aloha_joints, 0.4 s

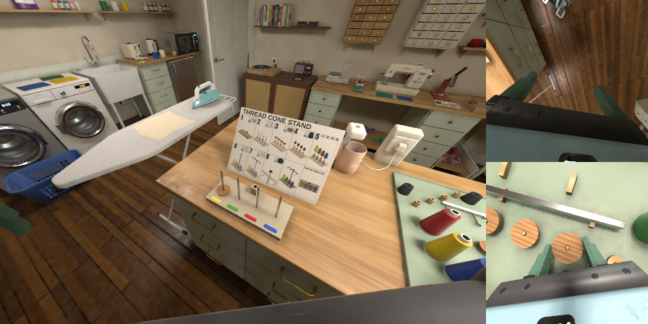R joints 114 127 -125 115 -140 70 102, 116 -701 27, -6 -51 -86, -99 11 1, 56. L joints 133 89 -86 132 -69 111 -108, 280 396 311, 0 0 -100, -43 90 0, 110. Torso joints 478. Base. Camera 146 -8 566, 74 -7 -67, -10 -100 0
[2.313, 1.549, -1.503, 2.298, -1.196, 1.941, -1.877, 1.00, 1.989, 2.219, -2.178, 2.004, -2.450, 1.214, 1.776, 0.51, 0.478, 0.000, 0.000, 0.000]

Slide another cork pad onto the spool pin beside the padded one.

[2.313, 1.549, -1.503, 2.298, -1.197, 1.941, -1.878, 1.00, 1.930, 2.256, -2.001, 2.081, -2.356, 1.309, 1.710, 0.42, 0.478, 0.000, 0.000, 0.000]
